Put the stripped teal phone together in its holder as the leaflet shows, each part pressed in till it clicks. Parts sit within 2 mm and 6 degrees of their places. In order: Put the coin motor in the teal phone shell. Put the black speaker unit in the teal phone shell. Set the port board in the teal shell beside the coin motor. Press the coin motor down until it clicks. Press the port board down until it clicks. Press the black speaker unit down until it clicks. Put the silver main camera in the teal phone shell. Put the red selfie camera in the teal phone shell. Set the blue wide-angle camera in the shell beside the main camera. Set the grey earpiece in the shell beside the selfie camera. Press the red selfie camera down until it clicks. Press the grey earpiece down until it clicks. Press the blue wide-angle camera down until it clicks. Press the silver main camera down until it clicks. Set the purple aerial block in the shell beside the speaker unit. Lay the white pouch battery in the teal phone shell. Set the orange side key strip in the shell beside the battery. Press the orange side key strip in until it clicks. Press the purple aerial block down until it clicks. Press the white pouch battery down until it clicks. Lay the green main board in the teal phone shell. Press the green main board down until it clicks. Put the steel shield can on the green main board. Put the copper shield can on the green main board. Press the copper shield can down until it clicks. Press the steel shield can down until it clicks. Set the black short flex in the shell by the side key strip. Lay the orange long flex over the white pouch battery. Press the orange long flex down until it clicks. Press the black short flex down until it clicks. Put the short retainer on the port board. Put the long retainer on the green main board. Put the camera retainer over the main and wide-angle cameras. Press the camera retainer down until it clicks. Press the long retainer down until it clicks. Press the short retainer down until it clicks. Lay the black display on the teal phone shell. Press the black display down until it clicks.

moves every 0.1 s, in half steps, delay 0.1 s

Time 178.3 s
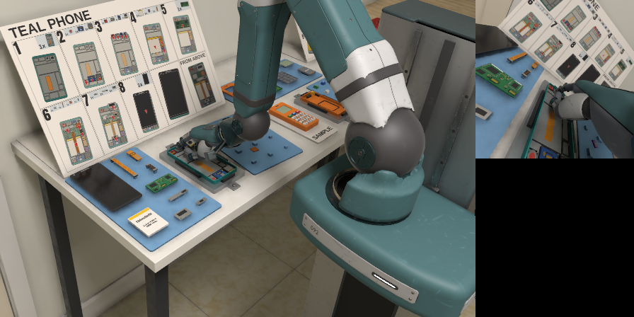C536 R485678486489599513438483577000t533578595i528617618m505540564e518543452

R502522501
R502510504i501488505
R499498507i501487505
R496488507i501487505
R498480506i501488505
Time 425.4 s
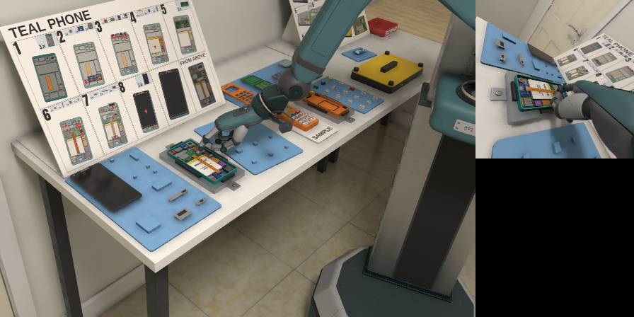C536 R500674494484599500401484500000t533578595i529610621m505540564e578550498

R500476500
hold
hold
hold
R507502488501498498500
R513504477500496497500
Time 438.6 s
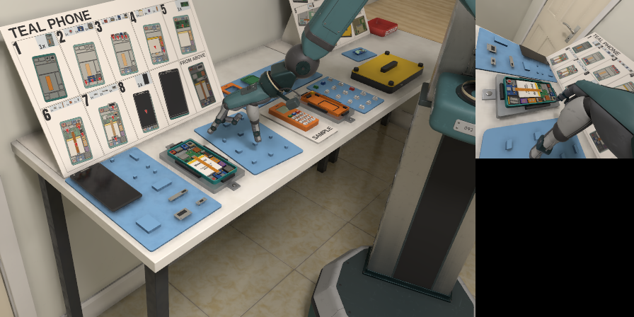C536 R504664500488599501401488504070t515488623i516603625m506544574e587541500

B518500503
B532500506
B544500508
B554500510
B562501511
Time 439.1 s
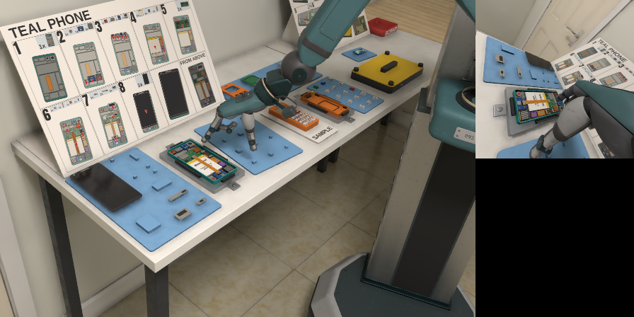C536 R500664487488599500401488503070t515488623i516603625m506544574e583541489

B566501512
B568501512
B566501511
B562501511
B554500508
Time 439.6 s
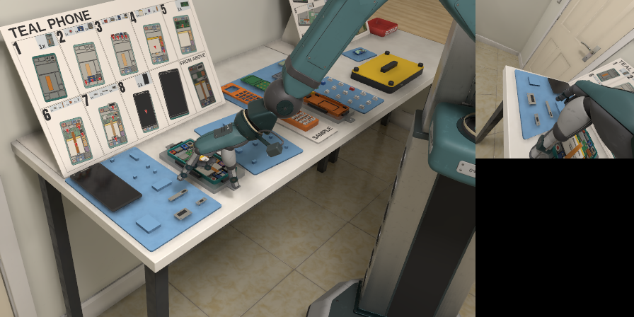C536 R490664450488599500401488498070t515488623i516603625m506544574e572541455

B545500506
B533500506
B520500505
hold
hold
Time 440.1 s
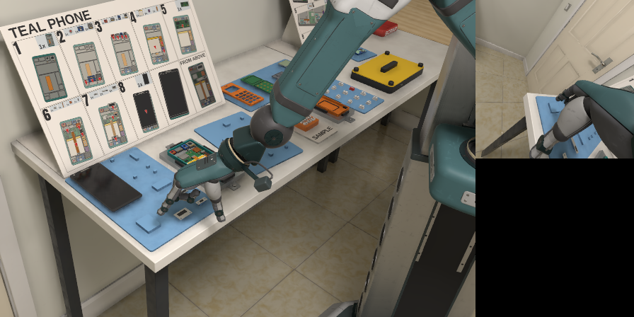C536 R484664427488599500401488496070t515488623i516603625m506544574e566541434

hold
hold
hold
hold
R506502515493512502500t500505502i500496501
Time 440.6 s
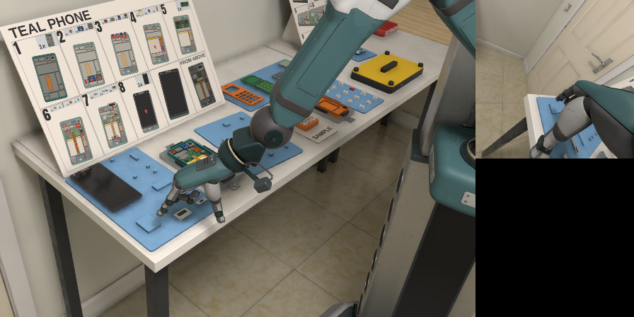C536 R484664427488599500401488496070t515488623i516603625m506544574e566541434

R510506529485522503500t500514502i500488501
R514508537481528505500
R514508540481530505500t499511499i499493498
R515508541479530506500t499508494i499493490
R515508541479530506500t500509488i500490483
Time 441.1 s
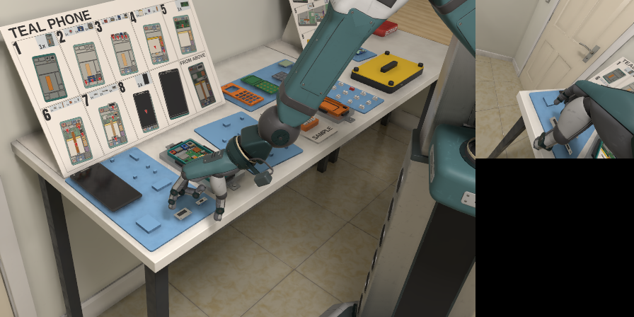C536 R486665433484598490402486515050t516502625i515590626m506544575e566541437

R515510541479530506500t501511483i501490484
R514510543478530505500t501510487i502490491
R514510543479530506500t501513492i502490497
R515508541479528506500t501510497i501490499
R515508541479528506500t501512499i501489500
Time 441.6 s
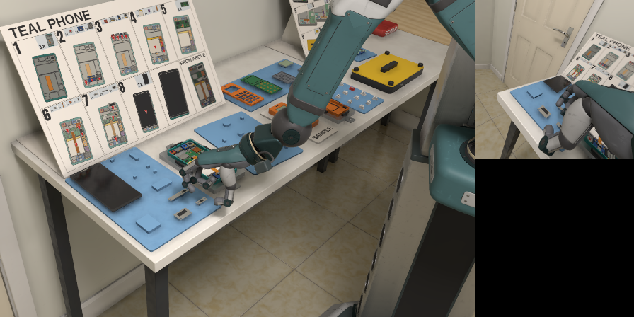C536 R490667443474594477411486543025t516518607i517573608m506544575e565542442

R515510541478528508500i501495500
R517512542480530509500i501495500
R517514540480528509500t500504500
R515518533484522507500t499495499i500497499m500500499
R508522525488516505500t500498500i500499500m500500499
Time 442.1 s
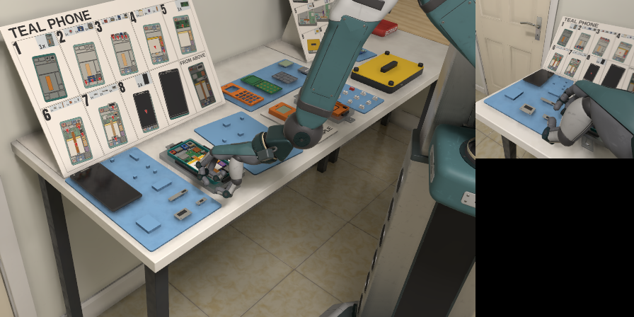C536 R493669451462587469424490564008t517530607i518564608m506544574e563545447

R506516515493510502500t500498500i500499500
Rt501503499i500498499m500500498
Rt501501500i500499500m500500501
Rt500502499i500498499m500500499
R497498503t500501501i500501501m500500502
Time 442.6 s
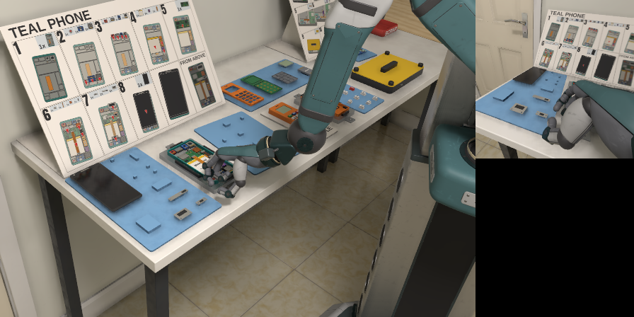C536 R495672455456583466431493572007t518530606i518561607m506543573e561547450

R494490508501500498500t500502500i500499500m500501500
R486482520502500494500i500501501m500500501
R473480542507500485500t500501500i500501500
R458486567511498478500
R447488583512496473500
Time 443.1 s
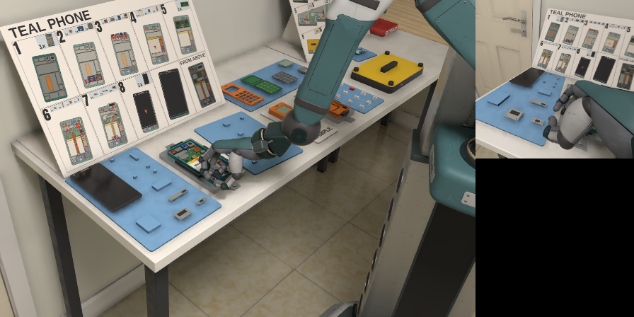C536 R492670460460586468431495572005t518532606i518561608m506544574e564545451

R445490592510496472500
R443490595508494471500
R444490596507492469500
R444490596506490471500
R448492592504490473500
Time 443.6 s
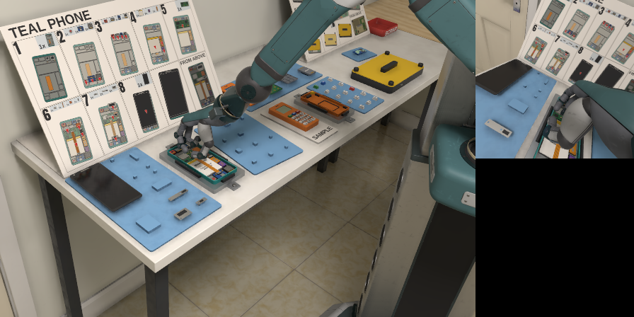C536 R478668482485595474428507569006t518532606i518562608m506543574e563549459

R455494580503490477500
R465496562501492483500
R481496536500496490500
hold
hold
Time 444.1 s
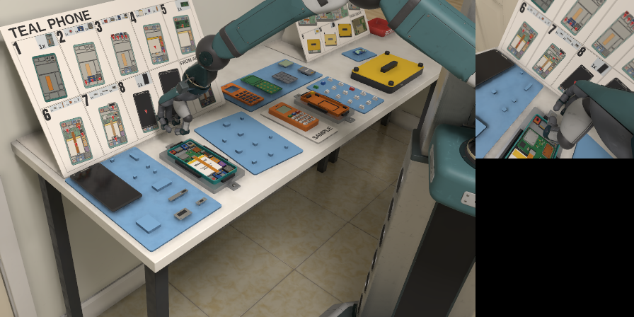C536 R469667499505597475426520564006t518532606i518562608m506543574e557561466

hold
R511502483501502506500
R524504465500506510500
R538504441499508520500
R548506423498510524500
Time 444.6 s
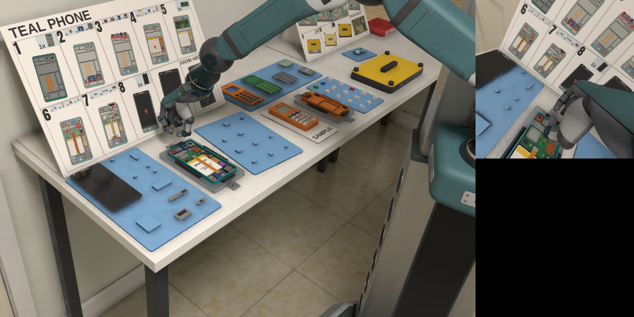C536 R471667496501597475426517565006t518532606i518562608m506543574e558558465

R558506408496510527500
R561508400493510531500
R562510399492508532500
R561510400490506531500
R555510405489504530500
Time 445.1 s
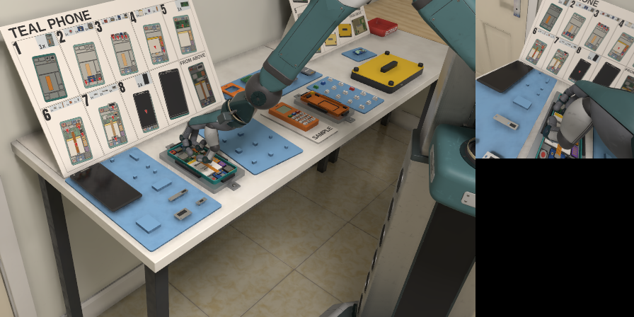C536 R484668474475593473429501571006t518532606i518562608m506543574e564546456

R549512416488502527500
R534518437490500518500
R520522460494500511500
R508516478
R502508491
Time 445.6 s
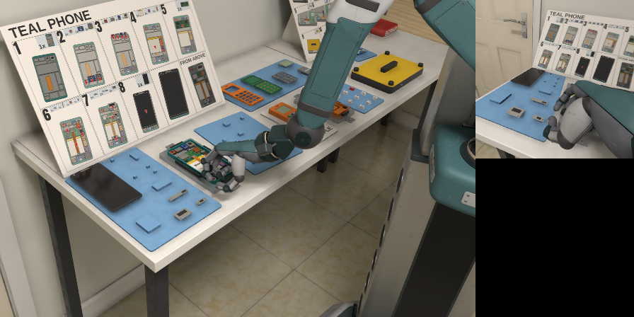C536 R494671456457584467431493572006t518532606i518562608m506543574e562546450

hold
R498500499500500500500
hold
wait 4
R487506494500498500500
R473512488500496500500
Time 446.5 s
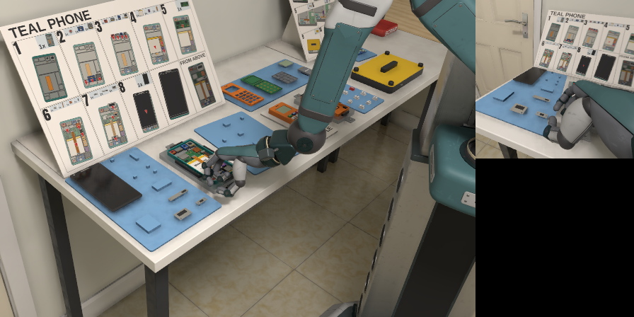C536 R494672455456583466431493572006t518532606i518562608m506543574e561547450

R469518487500496500500
R473518488500496500500
R482516493
R493516496
R498514499
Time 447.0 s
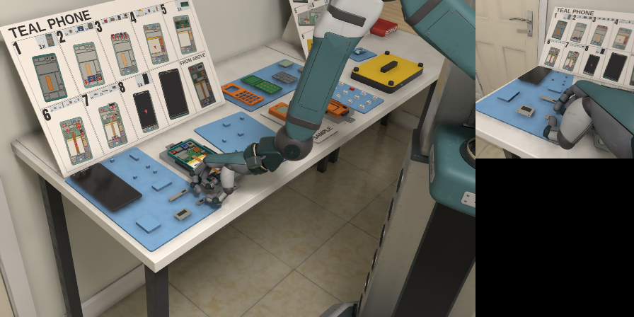C536 R488676453457583465429493570006t518532606i518562608m506543574e558552448

R500510500
hold
R500502500
Rt500505500i500495500
hold
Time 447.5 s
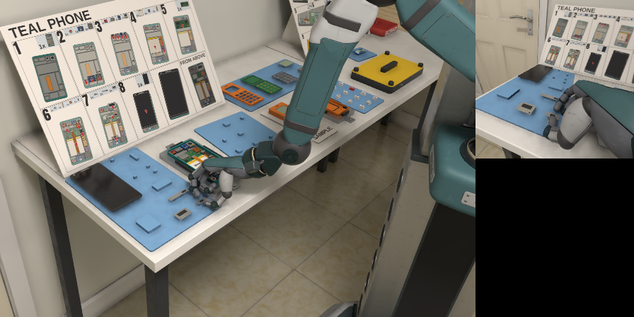C536 R488679452457583465429493570006t518532606i518562608m506543574e556554449

Ri500495500
Ri501495500
Rt500496500i501495500
Rt500497499i500499499
Rt500501498i500499498m500500499
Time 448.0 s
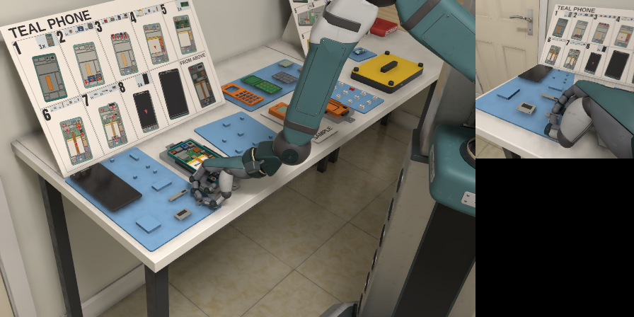C536 R488679452457583465429493570000t518534607i519555608m506543574e556554449

Rt500504498i500497498m500500497
R500498500
R500496500m500500497
R500492500t500502500i500498499m500500497
R500484500m500500497
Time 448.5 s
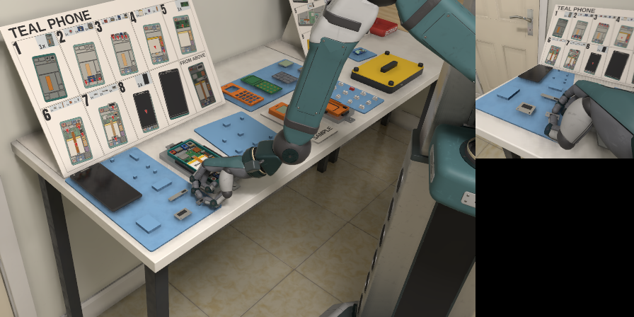C536 R488678452457583465429493570000t517535606i519555608m506544571e556553448

R500476500m500500497
R500466500i501497499m500500499
R500456500
R500454500
R500458500
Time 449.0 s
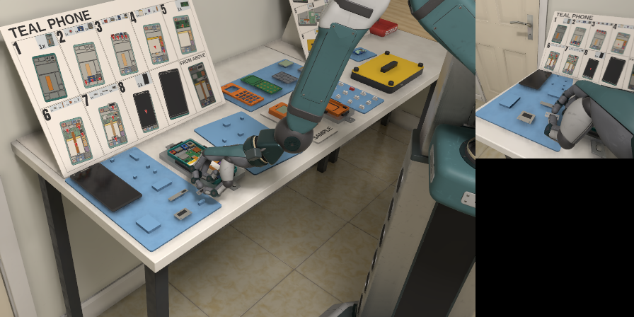C536 R488670452457583465429493570000t517534607i519554608m507544568e561548448

R500474500
hold
Rt501503498i500498499
R498500499
B499500500
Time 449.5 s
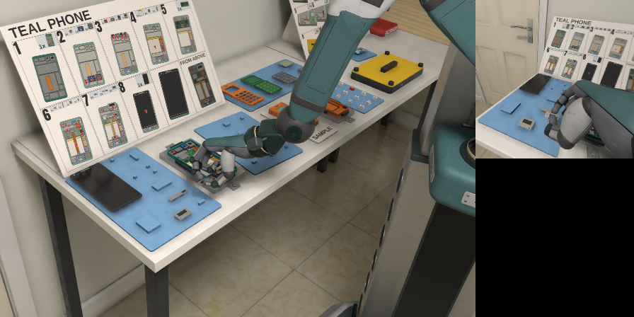C536 R488666453457583465429493570000t518534607i519554608m507544568e564544447

B490500500
B475500500
B460500499
B452500499
B452500499
